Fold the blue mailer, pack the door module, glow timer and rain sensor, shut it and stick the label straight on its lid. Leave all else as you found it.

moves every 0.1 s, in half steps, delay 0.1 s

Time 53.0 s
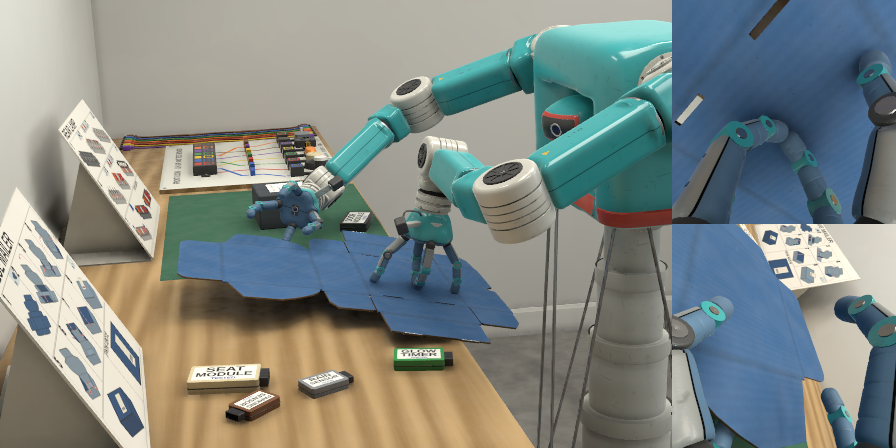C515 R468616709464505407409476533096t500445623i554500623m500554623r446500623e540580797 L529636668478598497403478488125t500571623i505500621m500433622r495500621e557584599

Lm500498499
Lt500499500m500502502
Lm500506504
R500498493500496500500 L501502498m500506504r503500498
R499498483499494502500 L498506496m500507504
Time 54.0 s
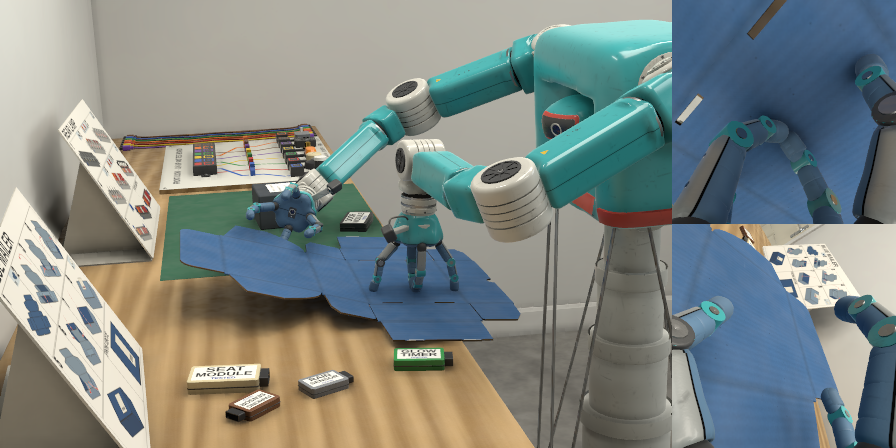C515 R470614702475503403408468522096t500445623i554500623m500554623r445500623e537580789 L528637668497600499401496486125t500571623i505500621m500433624r495500621e557584601

R546448500511476548500 L499524497499502490500t500508497i491500496m500503499
R551448503510476553500 Lt500502499i489500495m500501498r504500498
R558454507509476552500 Lt500486503i497500499m500500499r503500499
R563462511507474550500r502500501 Lt500482504i495500499r506500499
R564466512508474553500 Lt500479503i494500498r508500498
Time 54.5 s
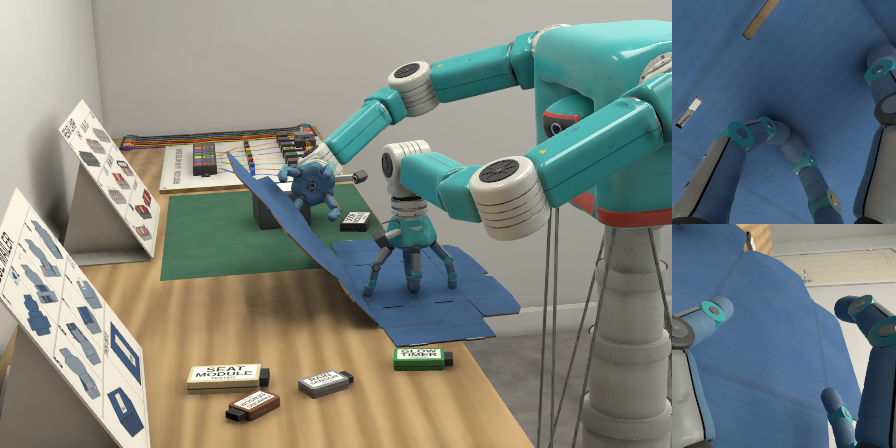C515 R484603704494505400429430501096t500445623i554500623m500554623r444500623e538572799 L527637668503600499401502487126t500574621i504500620m500434623r495500620e556584603

R564474512508476553500r503500501 Lt500480503i492500498m500500501r508500499
R567480511508478553500 Lt500487504i490500497r508500498
R570490511508480553500r504500500 Lt500494504r505500498
R563496511505484549500 Lt500494504i493500497r502500498
R534498506504490527500 Lt500498503i496500497r502500498
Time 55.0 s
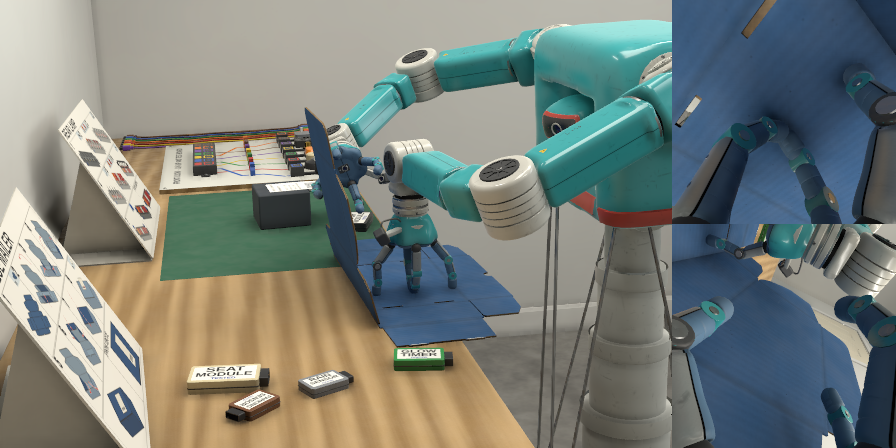C515 R502599707508513401472405485095t500446623i554500623m500554623r445500624e542566810 L527637668501600499401500487115t500562625i504500622m500434623r496500622e556584602

R498498499500498500500r503500500 Lt500505501i497500498
R455500489496510466500 Lt500513497m500501500r503500498
R423506482493520438500 Lt500522491i497500498
R408518479491526427500 Lt500521489m500500499
R408528479490530428500r500500499 Lt500514491m500499500r504500498
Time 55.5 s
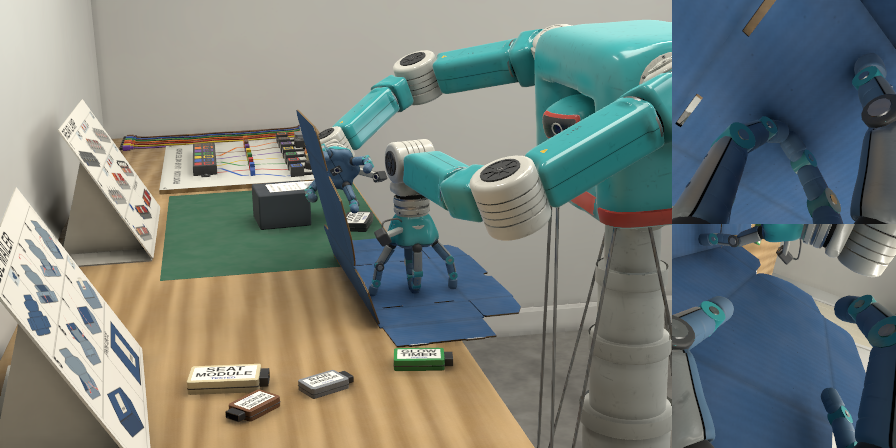C515 R494599705504509400451414490096t500445623i554500623m500554623r447500623e541567807 L527637668501600499401501487126t500576622i505500621m500435623r495500621e556584602

R413540483492534430500 L504516493499498497500t500500498i495500497m500498500r506500497
R422546487491532434500r499500500 L505504489500498500500
R446536490492524454500r498500500 L507484476501500503500
R473518494496514473500 L509464458501500506500t500487506i498500499m500501500r504500499
R491504499 L512462421r503500499
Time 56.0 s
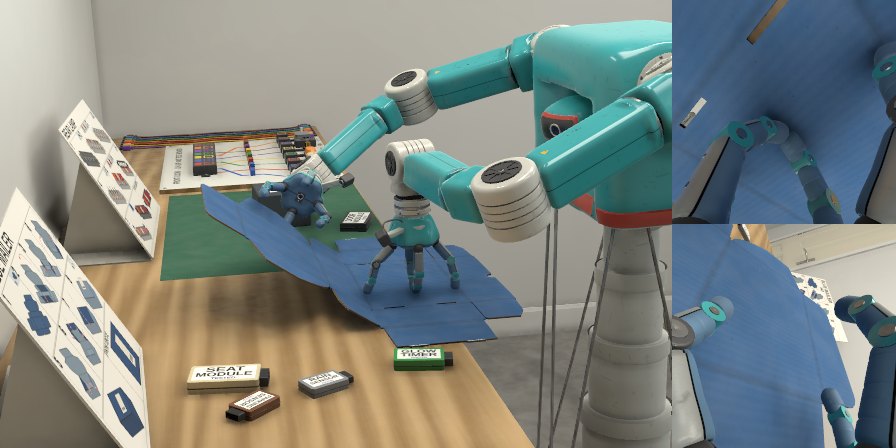C515 R474608702484504401414451512096t500445623i554500623m500554623r446500623e537575794 L528635665501600500401501487126t500580618i505500621m500433623r495500621e557584600

R499500502499502497500 L516476383
L516486354
Rr499500501 L519492349500500500500
L517498362
L516506383
